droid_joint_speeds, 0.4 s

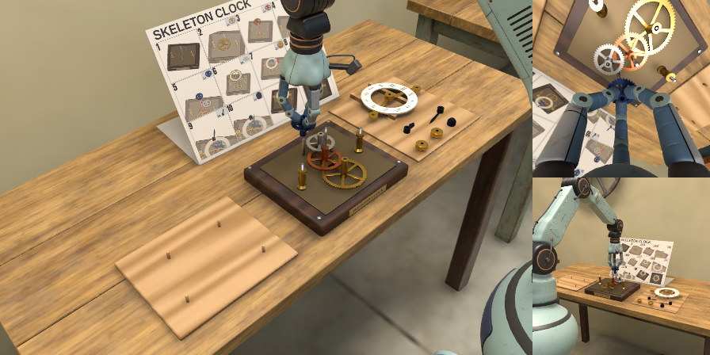R joints 18 30 92 5 50 -105, 494 -156 137, 0 2 -100, 10 99 2, 8, tips 0 -11 147, 12 7 147, -10 6 146. Torso joints 249. Base. Camera 60 620 758, 42 -62 -66, -84 -54 -3

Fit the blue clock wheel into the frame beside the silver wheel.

[0.02, 0.03, -0.02, 0.01, -0.01, -0.02, 1.00, 0.000, 0.000, 0.000, 0.000, 0.000, 0.000, 0.000, 0.000, 0.000, 0.000, 0.000, 0.000, 0.000]
